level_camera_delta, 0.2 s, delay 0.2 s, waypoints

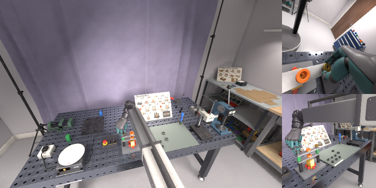R -145 698 651, -6 100 3, -55 -1 -84, 26, tips 15 25 122, 24 65 123, 7 67 123, -9 31 79, -18 32 70. Base. Camera 1720, 0 47 88, 100 0 0

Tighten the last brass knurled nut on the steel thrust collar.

R500501500500504500483t501516495i499494498m499494497r501499496l501499497 B500500500
